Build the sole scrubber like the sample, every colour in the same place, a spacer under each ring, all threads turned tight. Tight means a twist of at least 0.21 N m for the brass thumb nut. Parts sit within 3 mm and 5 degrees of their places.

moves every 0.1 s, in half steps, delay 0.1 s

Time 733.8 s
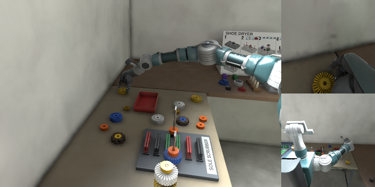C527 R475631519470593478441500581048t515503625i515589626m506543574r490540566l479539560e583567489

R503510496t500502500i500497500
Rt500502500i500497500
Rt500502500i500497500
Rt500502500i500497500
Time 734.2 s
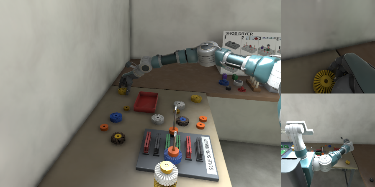C527 R475633518470593478441500581042t515506625i515583626m506543574r490540566l479539560e583568489

Rt500502500i500497500
Rt500502500i500496500
Rt500502500i500496500
Rt500502500i500496500
Rt500502500i500495500
Rt500503500i500495500
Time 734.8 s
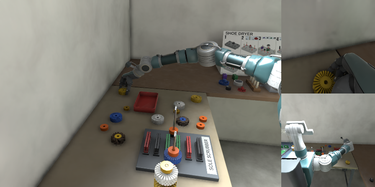C527 R475633518470593478441500581038t515508625i515579626m506543574r490540566l479539560e583568489

Rt500501500i500497500
Rt500506500i500493499m500500498r500500498l500501499
Rt500512499i501489498m500500497r500500497l501500497
Rt500513499i501488498m500500497r500500497l501501497
Rt501515499i502487498m500500497r500500497
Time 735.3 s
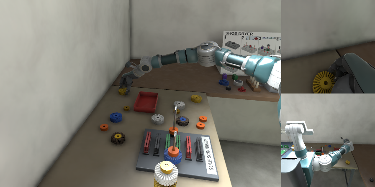C527 R475633518470593478441500581036t515509625i515576625m506544572r490540564l479539558e583568489

Rm500500497r500500497l501500498
Rm500500497r500500497l500500498
R509494485500498500500m500500497r500500497l500500498
R517482464500492500500e524472514
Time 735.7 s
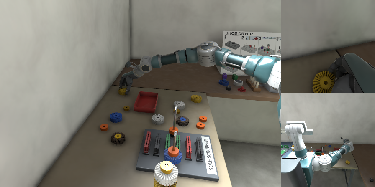C527 R475633518470593478441500581035t515510625i516576626m506544568r490540560l479540555e583568489

R525470441500486500500i501486498m500500497r500501497l500501498
R531462420500482500500
R535462409500480500500m500500497l500501498
R537460405500478500500
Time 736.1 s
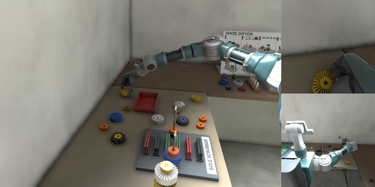C527 R481625502472593475432499573035t515509625i516576626m506544564r490541557l478541552e592559494

R538464403500476500500m500501498r499501499l500501499e540476517
R536466401500476500500e532476512
R536470401498478500500
R538470401498478500500r500501499
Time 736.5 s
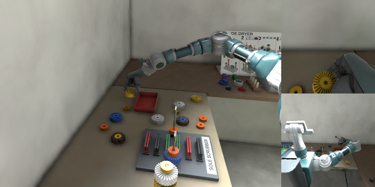C527 R489618482477593471421499561036t515509625i516576626m506545562r490542556l478542551e600555497

R538472401500478500500
R538472401500476500500e512486502
R536472401500476498500
R536472401500478498500
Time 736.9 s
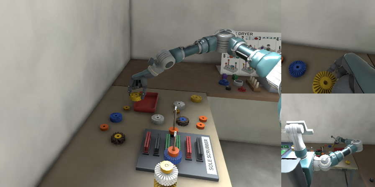C527 R497612461482593468412499547036t515509625i516576626m506545562r490543556l478542551e603552498

R536472399500478500500
R538472401498478500500e499482496
R538472401498478500500e492478490
R536472401500478500500e488478490
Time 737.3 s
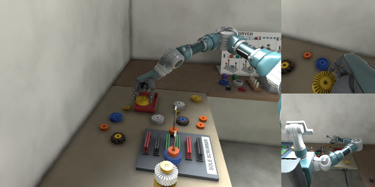C527 R504606443487593465406499534036t515509625i516576626m506545562r490543556l478542551e603550498

R536472401500476500500e482480487
R536472399500476500500e478478484
R538474399500478500500e475476479
R538472399500478500500e472474477
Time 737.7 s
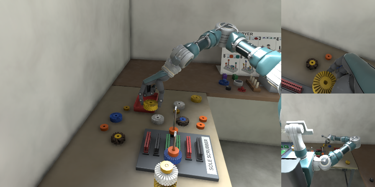C527 R511601422493593464402499518036t515509625i516576626m506545562r490543556l478542551e599546495

R536472401500478500500e468472472
R536472401500478500500e467470470
R536474401500478498500e466470465
R538472403498478500500e466470461
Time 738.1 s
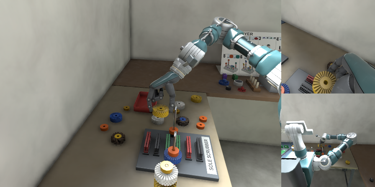C527 R519594402498593463400499502036t515509625i516576626m506545562r490543556l478542551e592540489

R534476415498482500500e470472464
R526480432500488500500
R518490455500492500500
R508496479
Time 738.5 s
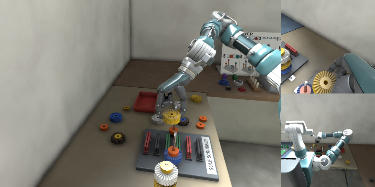C527 R526589385503593463400500490036t515509625i516576626m506545562r490543556l478542551e584533480

R503500494
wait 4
R500502498
hold
R500502498
hold
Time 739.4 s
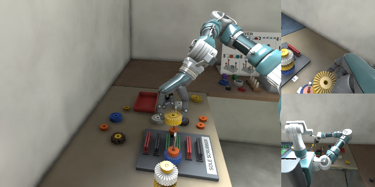C527 R526589384503593463401500490036t515509625i516576626m506545562r490543556l478542551e584533480

hold
R504504478
R507504461502500498500
R508506455
R507508463502500498500
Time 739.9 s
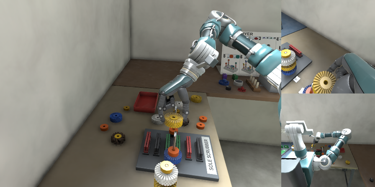C527 R526590381504593463401500490036t515509625i516576626m506545562r490543556l478542551e581532477

R504512476
R502512486
R503512494e497496491
R503512496
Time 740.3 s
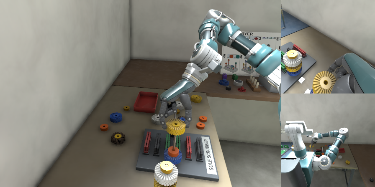C527 R527592375505593464401501490036t515509625i516576626m506545562r490543556l478542551e578531472

R503516496
R502522498
R502528498
R502536498
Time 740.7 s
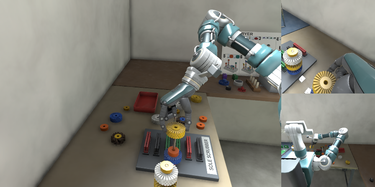C527 R527595375505593464401501490036t515509625i516576626m506545562r490543556l478542551e577532472

R502552498
R500562498
R500554498e484524497
R502540498
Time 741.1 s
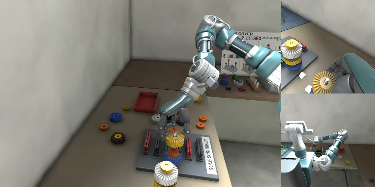C527 R527605375505593464401501490036t515509625i516576626m506545562r490543556l478542551e574538472

R502524498
R502518498
R500512498
R502510498
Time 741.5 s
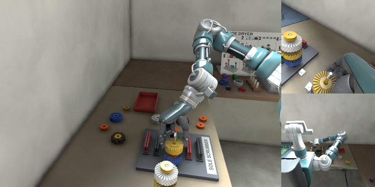C527 R527611375505593464401501490036t516509625i516576626m506545562r490543556l478542551e572541472

R502506498
R502504498
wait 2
R500504498500502500500t500507500i500494499
Rt500501500i500500501
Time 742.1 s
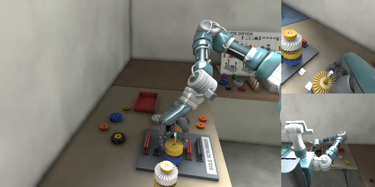C527 R527612375505593464401501490036t516509625i516576626m506545562r490543556l478542551e571542472

R502502498502502498500t500499500i500501500
R502498500t499499500i500502500
R499480506500502500500t500498500i500502499
R495462517500506502500t500497500i500502500
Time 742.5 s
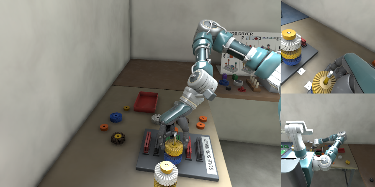C527 R527610376505593464400502491040t516507625i515579626m506545562r490543556l478542551e572541472

R484460532500518502500t500495500i500509500m500499504r500500503l501498502
R471468539500530500500t500497500i500508500m500498507r500499504l500499503e521478510
R460482542500536500500t499500500m500499509r500498507l500498506e511484504
R456492543500536500500t500503500e504492499
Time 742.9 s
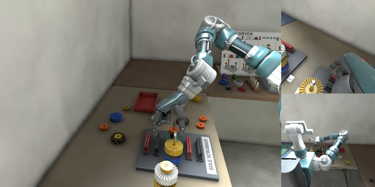C527 R522604383499593464400501507046t516503625i515586626m506543568r490542559l478540554e576538474

R454502543500536502500m500501504r500500503l500500503
R452508542502536502500r500500502l501500502
R452512540502536500500m500500502r500500502
R453512538500538500500
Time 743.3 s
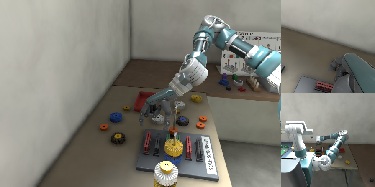C527 R510604393488593466407501536044t516506625i515587626m506544574r490541565l479539559e575538473

R453512538500538502500r500500502l500500501e485502483
R453512538502536502500t499501500e483502481
R453512538502536500500e483502481
R453514538500538500500e481506480
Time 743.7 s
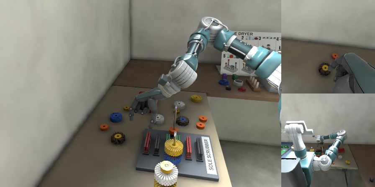C527 R500606401479593470418500557044t515506625i515587626m506543574r490541566l478539560e572538471

R453512538500538502500e480508478
R453512538500536502500e478510476
R453514538502536500500e478510474
R453516538502536500500e475516471
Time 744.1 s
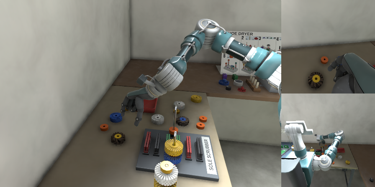C527 R489609410472593476436500577044t515506625i515587626m506543574r490541566l478539560e568540466

R453518538500538502500e475516469
R453518538500538502500
R455522537500536500500
R455524537502536500500
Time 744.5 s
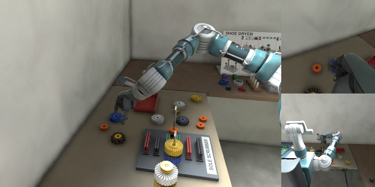C527 R477613420466593486462500592044t515506625i515587626m506543574r490541566l478539560e561545458

R457528535502536502500
R459532533500536502500
R464534530500528500500
R469532523500520500500
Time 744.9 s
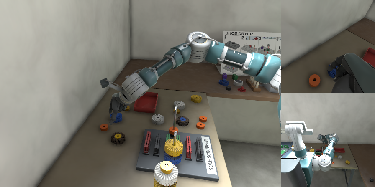C527 R468620428463593494486500599044t515506625i515587626m506543574r490541566l478539560e556553450

R483518513
hold
hold
hold
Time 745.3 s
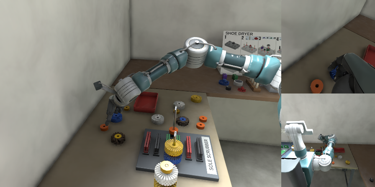C527 R466622430463593496490500600044t515506625i515587626m506543574r490541566l478539560e555555448

R491514496502500500500i500498500
R483528495t500502500i500495500
R481538495e489538480
R486538498500500502500t500502500i500495500e490538486
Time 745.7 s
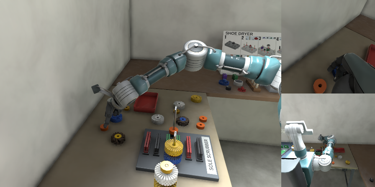C527 R463626430463593497490500600041t515507625i515584626m506543574r490541566l478539560e554558446

R492536497t500502500i500495500
R498528498t500502500i500495500
R500518498t500503500i499495500
R502510498i499495500
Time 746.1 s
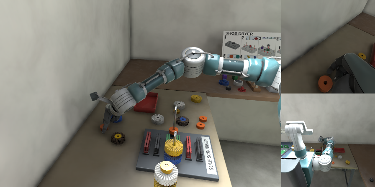C527 R461633430463593497490500600035t515510625i515577626m506543574r490541566l478539560e552565444

R502506498t500503500i500495500
Rt500504500i500494500
Rt500504500i500494500
Rt500505500i500494500
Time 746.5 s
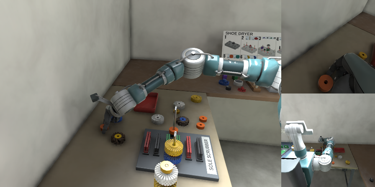C527 R462634430462593496490500599028t515514625i515571626m506543574r490541566l478539560e552565444

Rt500505500i500494500
Rt500506500i500494500
Rt500506500i500494500
Rt500506500i501493500
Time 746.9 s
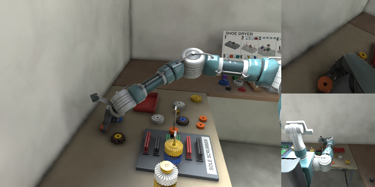C527 R462634430463593496490500599020t515519625i515565626m506543574r490541566l478539560e552565444

Rt500506499i501494498r500500499
Rt500510498i501490497m500500497r500500497l501500498
R503498496502498500500t501515497i502487495
R514480488502488500500t501515497m500500497r500500497l501500497
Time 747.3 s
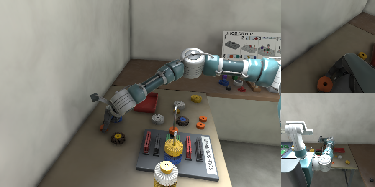C527 R462634429463593497490499599018t515520625i515563626m506543572r490541564l479539558e552565444

R526460480500474500500t501516497i502485496m500500497r500500497
R537446476500466500500t501514497i502487496m500500497r500500497l501500498
R542446471500464500500t500510498i501491498m500500497r500500497l500500498
R544450467500462500500t500508499i501492498m500500497r500500497l500500498e530450548
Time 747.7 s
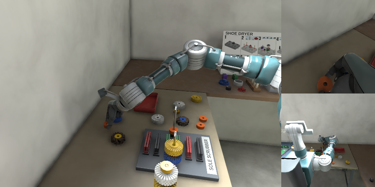C527 R468624425464593489468499595018t515520625i515563626m506544569r490540561l479539555e557556455

R547454464500462500500m500500497r500501498l500501498
R551458462500462498500m500501498
R552462460500462498500l500501499
R552466460500462500500
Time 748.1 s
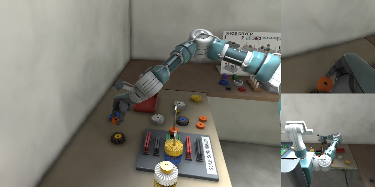C527 R477616418468593481446499584019t515520625i515563626m506544566r490541559l479540553e562549462

R554470459500462500500
R554470459500462500500e529476530
R554472457500462498500e530476528
R554472457500462498500e526484525
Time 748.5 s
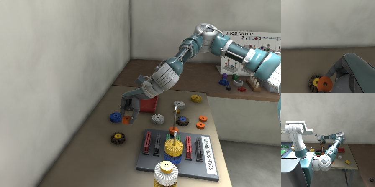C527 R489609409474593473425499566019t515520625i515563626m506545566r490541559l478541553e568545469

R554474457500462500500e526486525
R556474457498462500500e526486523
R556474457498462500500e525486521
R554474457500462498500t501510499
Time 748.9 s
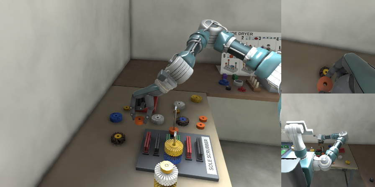C527 R501603400483593466410499543019t515520625i515563626m506545566r490541559l478541553e574541474

R554472457500462498500t501509499
R554474457500462500500
R555472455500462500500
R555474455500462500500
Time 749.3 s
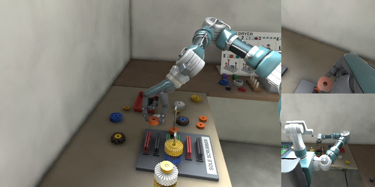C527 R514596390495593463401500513019t515520625i515563626m506545566r490541559l478541553e579539478

R554474457500464500500e513486504
R550478460500470500500e510484500
R543480465500480500500
R526490478500490498500
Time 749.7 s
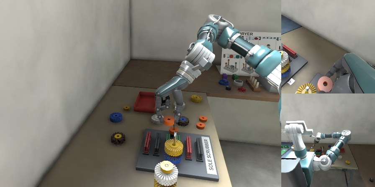C527 R524591383502593463400499493019t515520625i515563626m506545566r490541559l478541553e581536479

R510496492
hold
hold
R503502484498500500500
R505504470
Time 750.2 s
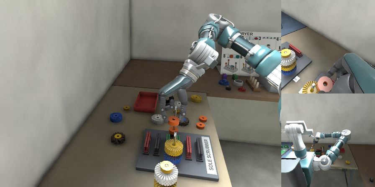C527 R526590381504593463400500490019t515520625i515563626m506545566r490541559l478541553e581536478

R506506468498500498500
R505508474
R503510482
R504512489
